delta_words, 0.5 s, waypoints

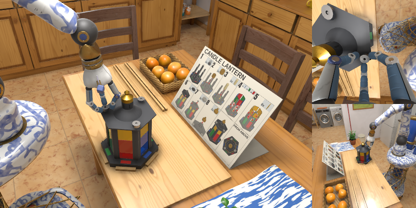R -154 550 700, 14 99 -3, -97 15 21, 27, tips 0 -22 147, 18 11 147, -18 11 146. Base. Camera 763, 2 61 79, 100 -3 0

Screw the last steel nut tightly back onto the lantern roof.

R down 7 away 1 tipaway 1 cw 6 close 23t500525486i469482478m531482479 B500500500
